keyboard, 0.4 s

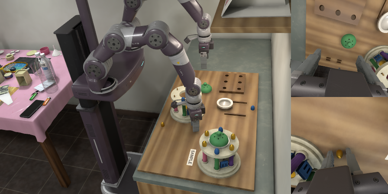R 101 916 993, -1 100 0, 8 0 -100, 34. L 207 773 1330, 0 100 0, -25 0 -97, 94. Base. Camera 944, -8 58 81, 99 14 0

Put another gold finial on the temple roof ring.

R> f1 w1 x23
